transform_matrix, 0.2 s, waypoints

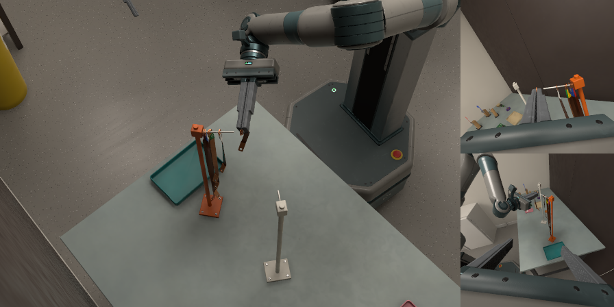R 652 -191 1304, -1 79 -61, 94 -20 -27, 128. L 681 232 1258, 68 71 -17, 67 -70 -26, 2. Camera 1094 870 2474, -25 -43 -87, -82 57 -5
right matrix: 0.331 0.943 -0.008 0.652 0.580 -0.197 0.791 -0.191 0.744 -0.267 -0.612 1.304; gripper: 0.128
left matrix: 0.301 0.668 0.680 0.681 -0.066 -0.697 0.714 0.232 0.951 -0.260 -0.165 1.258; gripper: 0.002

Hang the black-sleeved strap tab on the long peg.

right matrix: 0.331 0.944 -0.008 0.651 0.581 -0.197 0.790 -0.191 0.744 -0.266 -0.613 1.304
left matrix: 0.301 0.667 0.681 0.683 -0.065 -0.699 0.713 0.231 0.952 -0.258 -0.167 1.258; gripper: 0.000
